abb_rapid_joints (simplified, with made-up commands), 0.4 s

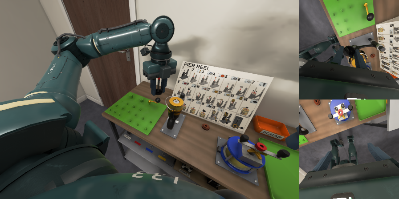R joints 131 45 -95 119 -52 98 -105, 317 -154 317, 0 0 -100, 0 -100 0, 110. L joints 107 56 -86 114 106 -102 123, 395 232 240, 0 1 -100, 89 -45 0, 34. Torso joints 334. Base. Head 37 40. Camera 97 51 484, 61 46 -64, 60 -80 0
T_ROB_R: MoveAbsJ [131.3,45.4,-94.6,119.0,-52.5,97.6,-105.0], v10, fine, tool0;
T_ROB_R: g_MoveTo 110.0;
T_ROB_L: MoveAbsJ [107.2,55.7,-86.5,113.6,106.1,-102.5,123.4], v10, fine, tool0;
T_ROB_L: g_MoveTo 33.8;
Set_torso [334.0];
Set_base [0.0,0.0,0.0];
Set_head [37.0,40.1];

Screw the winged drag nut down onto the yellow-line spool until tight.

T_ROB_R: MoveAbsJ [131.4,45.3,-94.5,118.9,-52.4,97.6,-104.9], v10, fine, tool0;
T_ROB_L: MoveAbsJ [107.9,42.6,-87.7,107.7,107.0,-99.5,155.3], v200, fine, tool0;
T_ROB_L: g_MoveTo 1.4;
Set_base [-0.1,0.1,0.0];
Set_head [36.9,40.1];
